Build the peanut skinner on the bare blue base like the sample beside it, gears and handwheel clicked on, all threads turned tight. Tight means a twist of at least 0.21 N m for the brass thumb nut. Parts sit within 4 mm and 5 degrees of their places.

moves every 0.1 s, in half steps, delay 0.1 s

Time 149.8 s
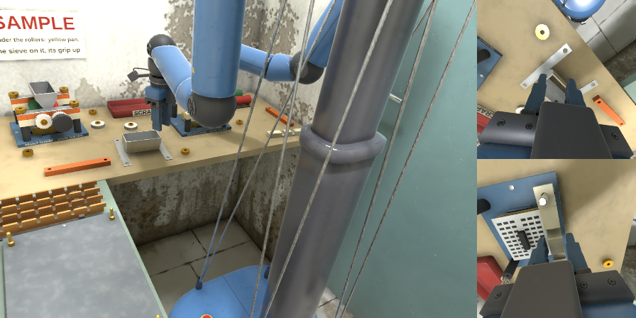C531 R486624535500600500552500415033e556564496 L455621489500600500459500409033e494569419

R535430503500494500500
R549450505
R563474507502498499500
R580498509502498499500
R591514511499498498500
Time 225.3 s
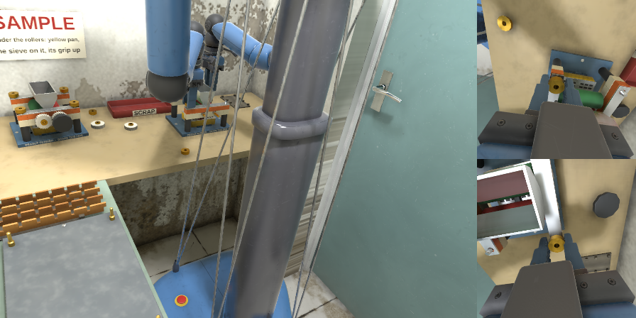C531 R486616571500600500449500586027e542567515 L471616526500600500448500586026e467569447

R500500500500574500500 L500500500500590500500
R500500500500588500500 L500500500500606500500
R500500500500590500500 L500500500500610500500
R500500500500592500500 L500500500500610500500
R500500500500592500500 L500500500500610500500
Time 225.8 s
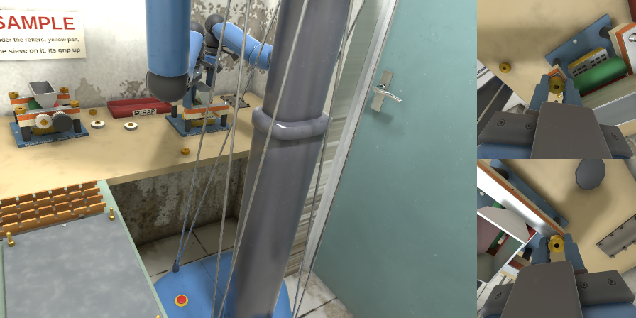C531 R486616571500600500519500598027e542567515 L471616526500600500533500594026e467569447

R500500500500592500500 L500500500500610500500
R500500500500592500500 L500500500500610500500
R500500500500592500500 L500500500500610500500
R500500500500592500500 L500500500500612500500
R500500500500592500500 L500500500500610500500
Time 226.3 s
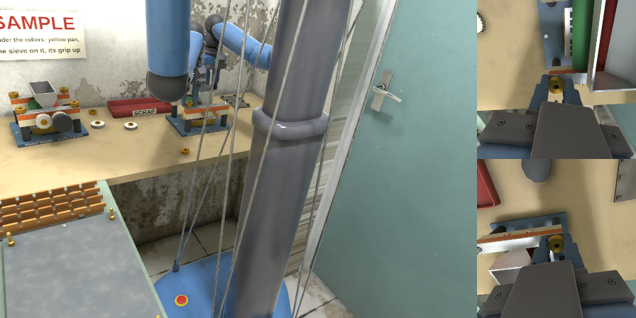C531 R486616571500600500588500547027e542567515 L471616526500600500598500517026e467569447

R500500500500592500500 L500500500500610500500
R501500502500592500500 L500500500500610500500
R501500502500592500500 L500500500500610500500
R501500502500592500500 L500500500500612500500
R501500502500592500500 L499500498500610500500
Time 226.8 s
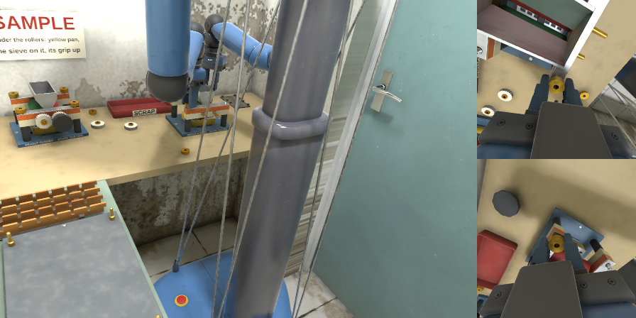C531 R486616571500600500593500462027e542567515 L471616526500600500563500423026e467569447

R501500502500592500500 L499500498500610500500
R501500502500592500500 L499500498500610500500
R501500502500592500500 L499500498500610500500
R501500502500592500500 L499500498500610500500
R501500502500592500500 L499500498500610500500
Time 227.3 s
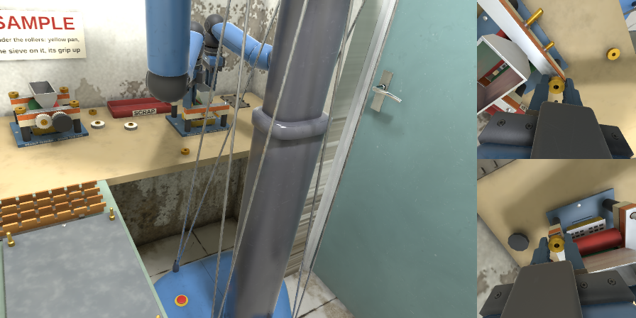C531 R485616571500600500529500404027e542567515 L471616526500600500463500407026e467569447

R501500502500592500500 L499500498501610502500
R501500502500592500500 L500500500501612502500
R503502500500584500511 L500500500500602500511
R502502499500552500500 L500500500500562500500
R502500499500518500500 L500500500500522500500
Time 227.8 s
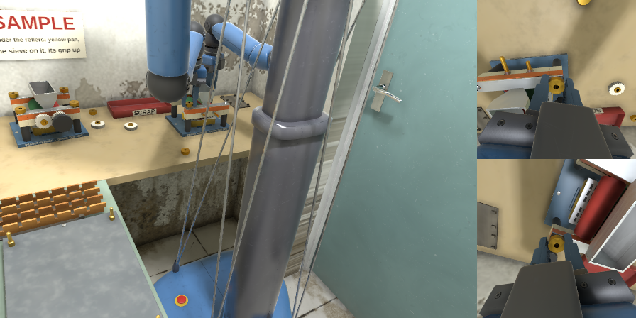C531 R485616571500600500450500413027e542567515 L471616526500600500402500479026e467569447

hold
hold
R500500500
R500500500500492500500 L500500500500492500500
R500500500500454500500 L500500500500458500500
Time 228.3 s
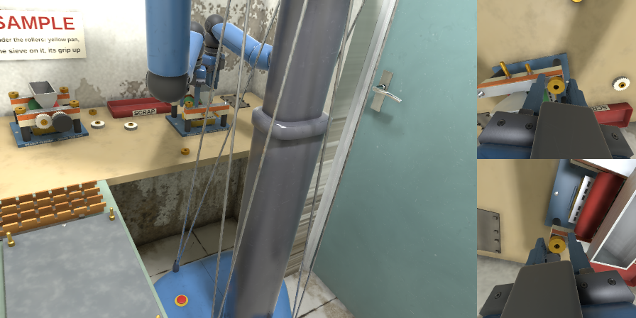C531 R486617571500600500448500415038e542567515 L471617526500600500402500483037e467569446

R500500500500414500500 L500500500500422500500
R500498500500398500500 L500500500500406500500
R500498500500394500500 L500500500500404500500
R500500500500392500500 L500498500500404500500
R500500500500394500500 L500498500500402500500
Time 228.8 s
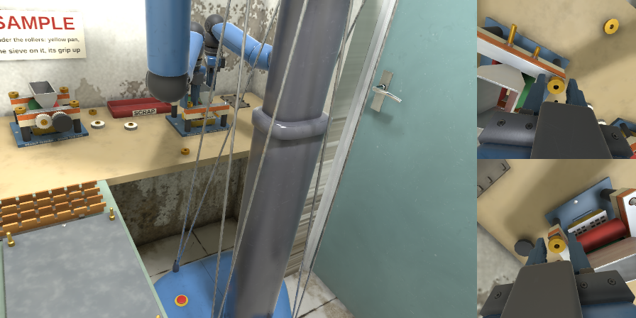C531 R486617571500600500530500404038e542567515 L471617526500600500441500419037e467569446

R500500500500394500500 L500500500500402500500
R500500500500392500500 L500500500500404500500
R500500500500394500500 L500500500500404500500
R500498500500394500500 L500500500500404500500
R500498500500394500500 L502500499500404500500
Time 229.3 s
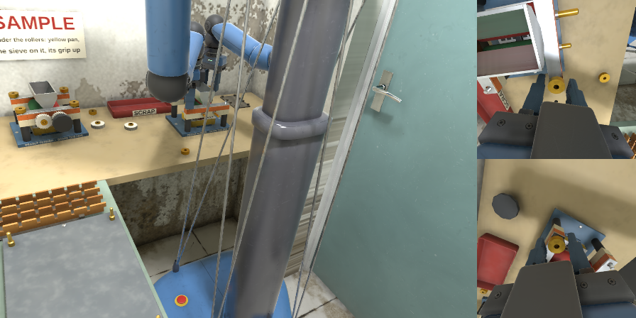C531 R486617571500600500597500476038e542567515 L471617526500600500531500405037e467569447

R500500500500394500500 L502498499500402500500
R500500500500392500500 L500498500500402500500
R500500500500392500500 L500500500500404500500
R500500500500394500500 L500500500500404500500
R500500500500394500500 L500500500500402500500
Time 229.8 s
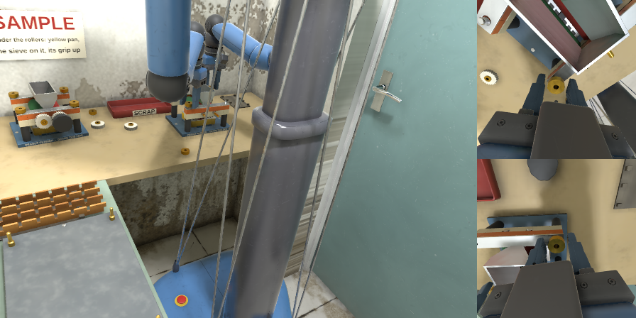C531 R486617571500600500571500571038e542567515 L471617526500600500595500468037e467569447

R500498500500392500500 L500500500500402500500
R500498500500394500500 L499500498502404499500
R500500500502394499500 L499500498502404499500
R502500499502394499500 L500500500500402500500
R500500497500394500500 L501498502500402500500
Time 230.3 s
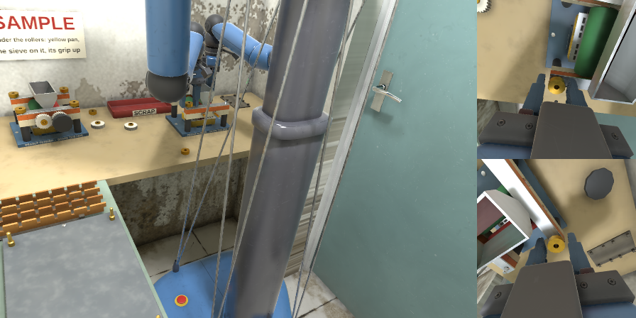C531 R486617571500600500476500597038e542567515 L471617526500600500582500557037e467569446

R500500500500392500500 L500498500500404500500
R500500500500394500500 L500500500500404500500
R500498500500394500500 L500500500500402500500
R500498500500392500500 L502500499500404500500
R500500500500394500500 L502500499502404499500
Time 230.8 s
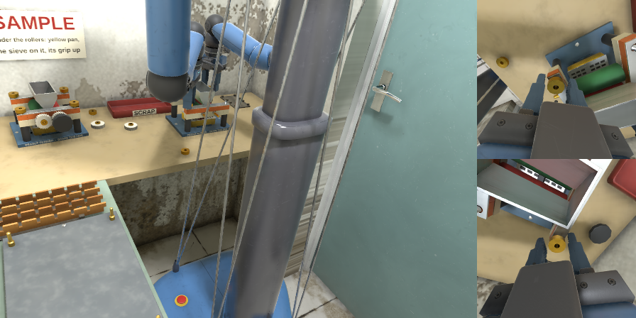C531 R486617571500600500404500530038e542567515 L471617526500600500502500600037e467569447

R500500500500394500500 L500500500502402499500
R500500500500400500483 L500498500500410500484
R500500500500438500500 L500498500500446500500
L500500500500482500500
hold
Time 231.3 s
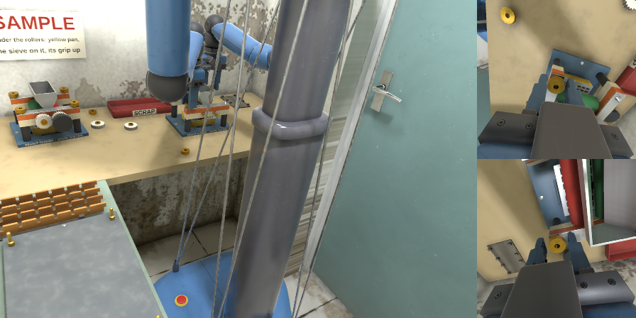C531 R486617571500600500412500453037e542567515 L471617526500600500437500577027e467569447

R500498500500500500500 L500500500500500500500
hold
L500500500500500500493
R502498499500500500493
L500500500500500500504
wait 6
R502498499500546500500 L500500500500542500500
R502498499500592500500 L500500500500582500500
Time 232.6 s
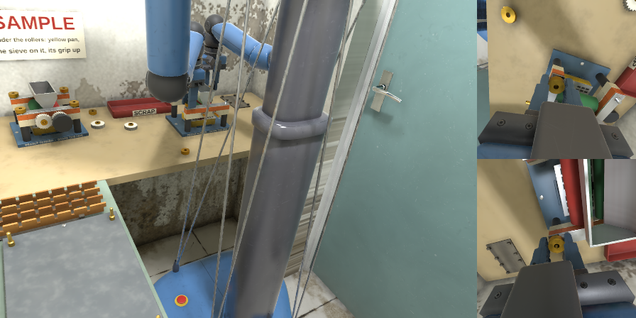C531 R486617571500600500410500457027e542567515 L471617526500600500440500580026e467569447

R502498499500606500500 L500500500500594500500
R502498499500608500500 L500500500500596500500
R500498500500608500500 L500500500500598500500
R500498500500608500500 L500500500500598500500
R500498500500608500500 L500500500500596500500
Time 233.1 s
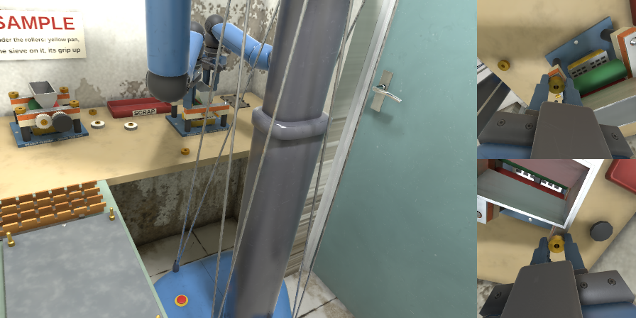C531 R486617571500600500416500554027e542567515 L471617526500600500527500596026e467569447

R500498500500606500500 L500500500500596500500
R500498500500606500500 L500500500500598500500
R500498500500608500500 L500500500500598500500
R500498500500608500500 L500500500500598500500
R500498500500606500500 L500500500500596500500
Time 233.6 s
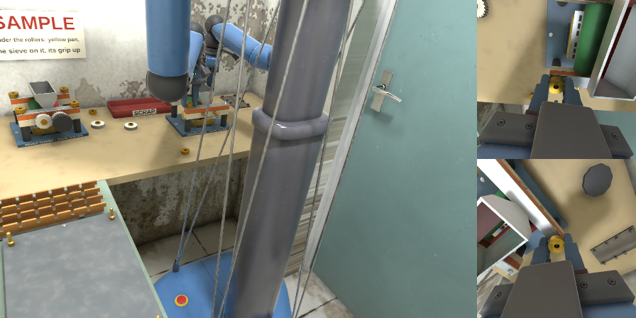C531 R486617571500600500503500600027e542567515 L471617526500600500594500535026e467569447

R500500500500606500500 L500500500500596500500
R500500500500606500500 L500500500500598500500
R500500500500606500500 L500500500500598500500
R500500500500608500500 L500500500500598500500
R500500500500608500500 L500500500500598500500
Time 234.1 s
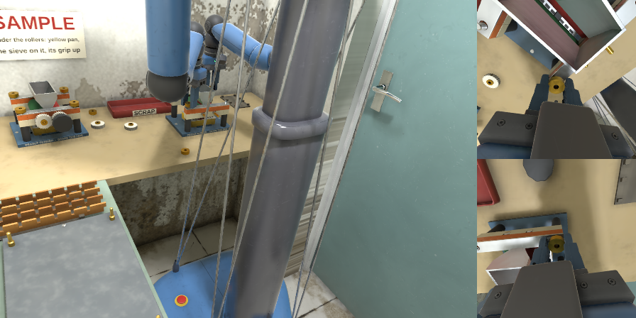C531 R486617571500600500587500549027e542567515 L471617526500600500584500445026e467569447

R500500500500606500500 L500500500500596500500
R501500502500606500500 L500500500500596500500
R501500502500608500500 L500500500500596500500
R501500502500608500500 L500500500500596500500
R501500502500606500500 L500500500500598500500
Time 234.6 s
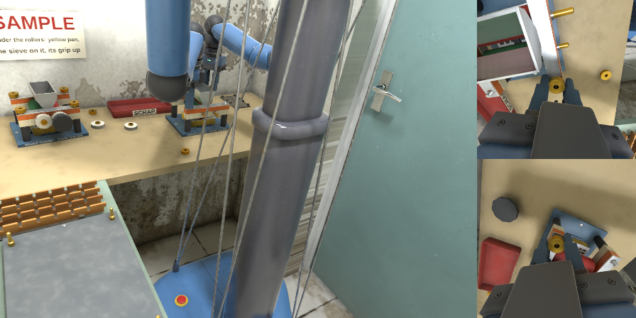C531 R486617571500600500587500450027e542567515 L471617526500600500506500400026e467569447

R501500502500606500500 L500500500500598500500
R501500502500606500500 L500500500500596500500
R501500502500608500500 L500500500500598500500
R501500502500608500500 L500500500500598500500
R503500500500606500500 L500500500500596500500
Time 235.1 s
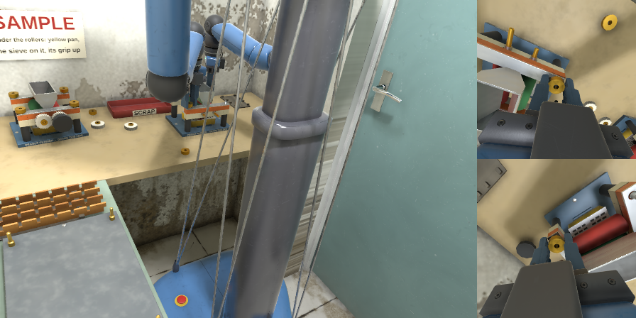C531 R485617571500600500503500400027e542567515 L471617526500600500423500436026e467569447

R502500499500600500510 L500500500500590500511
R502500499500562500500 L500500500500556500500
R502500499500520500500
L500500500500502500500
hold
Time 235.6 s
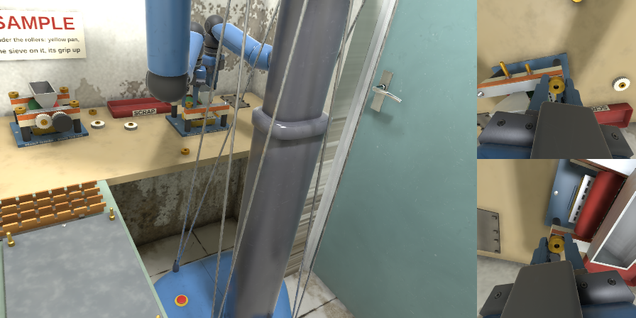C531 R486617571500600500447500415031e542567515 L471617526500600500401500483033e467569447

R500498500 L500500500
R500498500500492500500 L500500500500492500500
R500500500500454500500 L500500500500458500500
R500500500500414500500 L500500500500422500500
R500500500500398500500 L500500500500406500500
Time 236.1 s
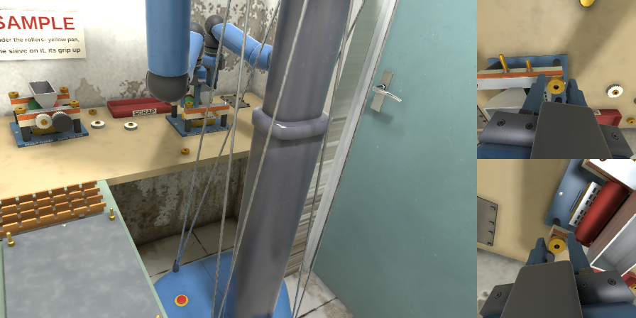C531 R486617571500600500470500405037e542567515 L471617526500600500408500462037e467569447

R500498500500394500500 L500500500500404500500
R500498500500392500500 L500498500500404500500
R500500500500392500500 L502498499500402500500
R500500500500394500500 L502500499500402500500
R500500500500394500500 L500500500500404500500
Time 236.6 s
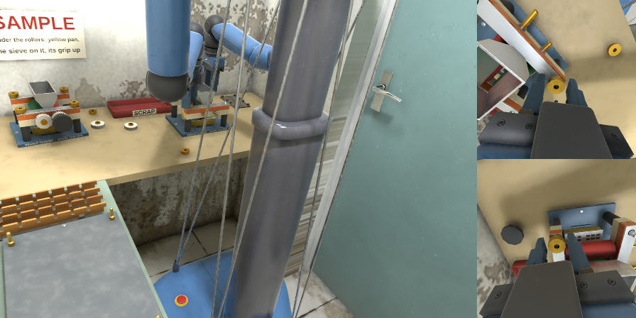C531 R486617571500600500566500424037e542567515 L471617526500600500476500403037e467569447

R500500500500394500500 L500500500500404500500
R500500500500394500500 L500500500500404500500
R500498500500392500500 L500500500500402500500
R500498500500392500500 L500498500500402500500
R500500500500394500500 L500498500500404500500
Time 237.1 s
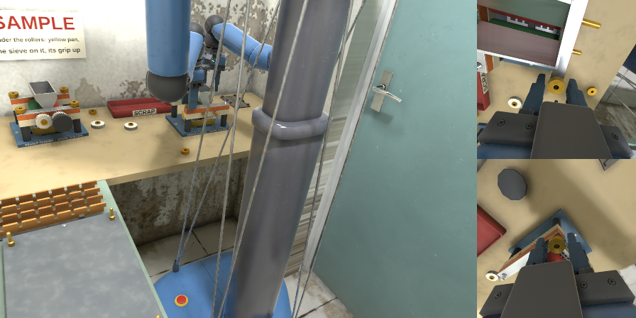C531 R486617571500600500599500517037e542567515 L471617526500600500564500423037e467569447

R500500500500394500500 L500500500500404500500
R502500499500394500500 L500500500500404500500
R500500500500394500500 L500500500500404500500
R500500500500392500500 L500500500500402500500
R500498500500394500500 L500500500500402500500
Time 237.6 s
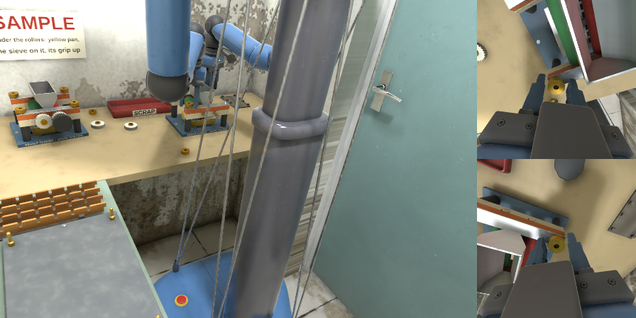C531 R486617571500600500536500593037e542567515 L471617526500600500600500505037e467569447

R500498500502394499500 L500498500500404500500
R500500500502394499500 L500498497500404500500
R500500500500394500500 L500500497502402499500
R500500500500394500500 L500500500502404499500
R500498500500392500500 L500500500500404500500
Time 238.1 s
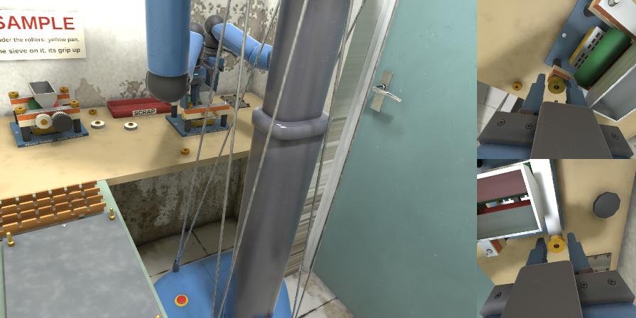C531 R486617571500600500439500579037e542567515 L471617525500600500555500583037e467569446

R500500497500392500500 L500500500500402500500
R500500500500394500500 L500500500500402500500
R500500500500394500500 L500498500500404500500
R500498500500394500500 L500498500500404500500
R500498500500400500484 L500500500500410500484
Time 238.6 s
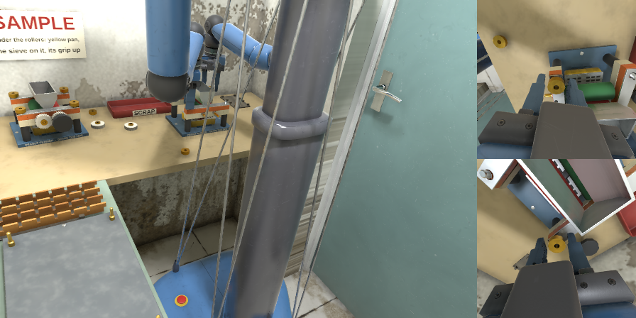C531 R486617571500600500401500489037e542567515 L471617526500600500466500594037e467569447

R500500500500438500500 L500500500500444500500
hold
hold
hold
hold
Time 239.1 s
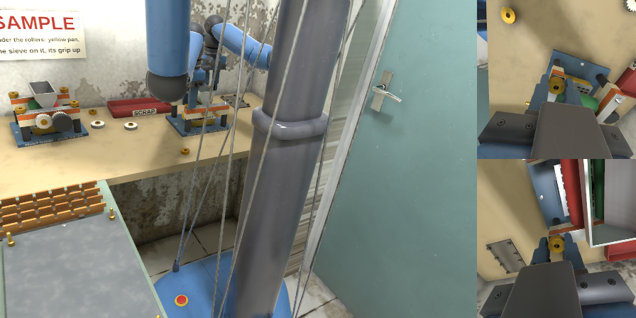C531 R486617571500600500412500453027e542567515 L471617526500600500436500577027e467569447

R502500499500500500493
L500500500500500500493
L500500500500500500504
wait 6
R502500499500546500500 L500500500500542500500
R502500499500592500500 L500500500500582500500
R502500499500606500500 L500500500500596500500
R502500499500608500500 L500500500500596500500
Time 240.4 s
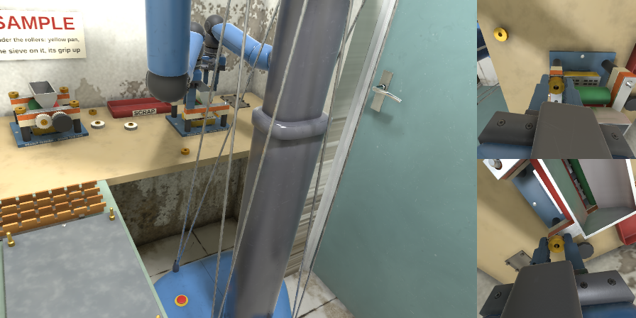C531 R486617571500600500400500495027e542567515 L471617526500600500472500596026e467569447

R502500499500608500500 L500500500500596500500
R500500500500606500500 L500500500500598500500
R500500500500606500500 L500500500500598500500
R500500500500608500500 L502500499500598500500
R500500500500608500500 L502500499500598500500
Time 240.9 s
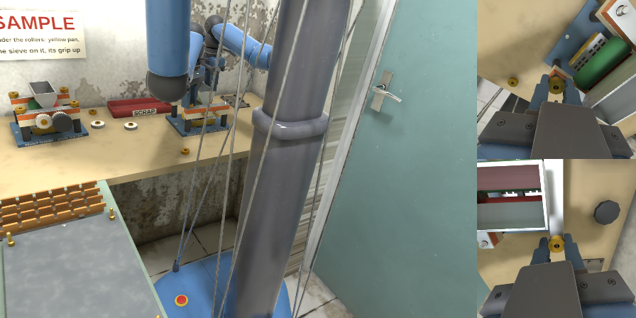C531 R486617571500600500445500583027e542567515 L471617526500600500560500580026e467569447

R500500500500606500500 L502500499500596500500
R500500500500606500500 L502500499500596500500
R500500500500608500500 L502500499500598500500
R500500500500608500500 L499500498500598500500
R500500500500606500500 L499500498500596500500
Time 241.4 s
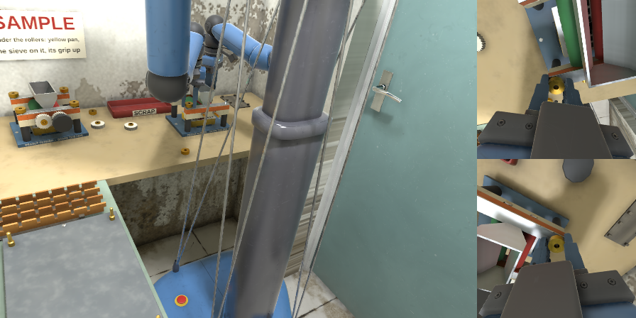C531 R486617571500600500543500590027e542567515 L471617526500600501600500498026e467569446

R500500500500606500500 L499500498498596501500
R500500500500606500500 L499500498498598501500
R501500502500606500500 L499500498500598500500
R501500502500608500500 L499500498500596500500
R501500502500608500500 L499500498500596500500
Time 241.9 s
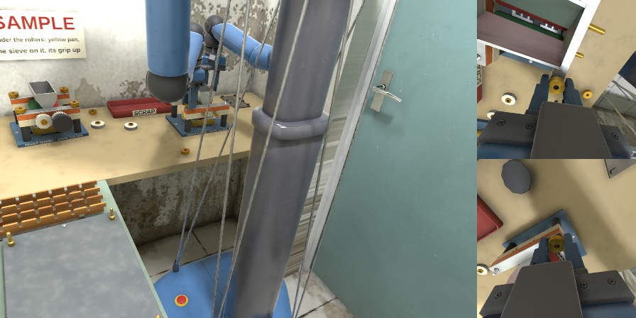C531 R486617571500600500599500510027e542567515 L471617526500600500558500419026e467569446

R501500502500608500500 L499500498498598501500
R501500502500606500500 L499500498500596503500
R501500502500606500500 L499500498501596502500
R501500502500608500500 L499500498500598500500
R501500502500608500500 L500500500500598500500
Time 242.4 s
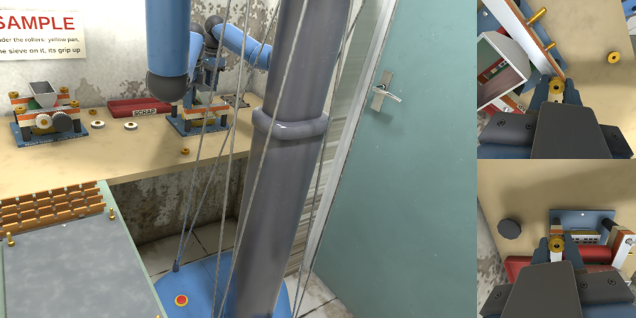C531 R485617571500600500560500420027e542567515 L471617526500600500469500405026e467569446

R501500502500606500500 L500500500500596500500
R503500500500606500500 L500500500500596500500
R503500500499608498500 L500500500500598500500
R502500499499600498510 L500500500500590500511
R502500499500562500500 L500500500500556500500
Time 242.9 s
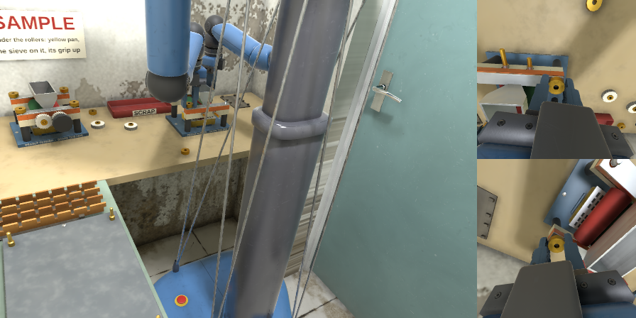C531 R485617571500600500463500407027e542567515 L471617526500600500405500467026e467569447

hold
hold
hold
hold
R500500500500492500500 L500500500500492500500
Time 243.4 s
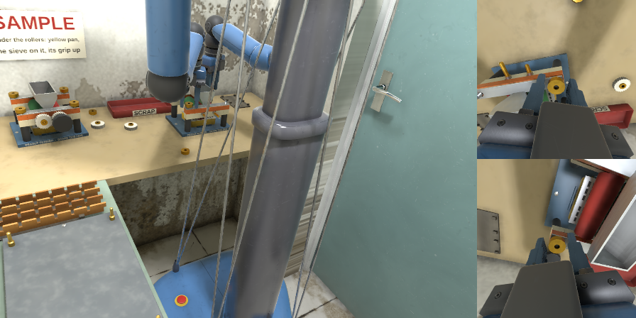C531 R486617571500600500447500415037e543567515 L471617526500600500401500483037e467569447

R500500500500452500500 L500500500500452500500
R500500500500410500500 L500500500500410500500
R500498500500390500500 L500500500500390500500
R500498500500386500500 L500500500500386500500
R500500500500386500500 L500500500500386500500
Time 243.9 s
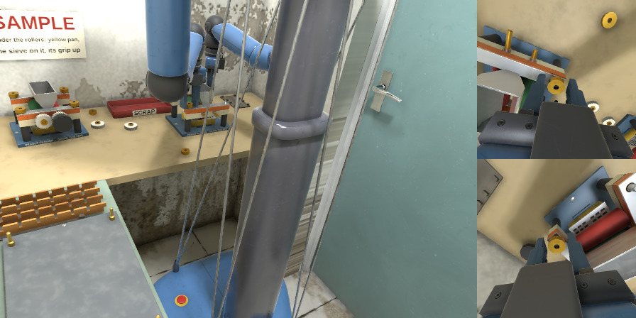C531 R486617571500600500514500401037e542567515 L471617526500600500435500424037e467569447

R500500500500388500500 L500498500500388500500
R500500500500388500500 L500498500500388500500
R500500500500386500500 L500500500500386500500
R500500500500386500500 L500500500500386500500
R500498500500386500500 L500500497500386500500
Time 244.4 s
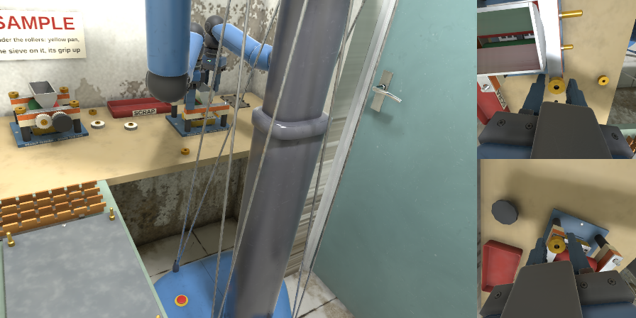C531 R486617571500600500594500466037e542567515 L471617526500600500537500407037e467569446

R500498500500388500500 L500500497500388500500
R500500500500386500500 L500500500500388500500
R500500500500386500500 L501498502500386500500
R500500500500386500500 L500498500500386500500
R500500500500388500500 L500500500500386500500
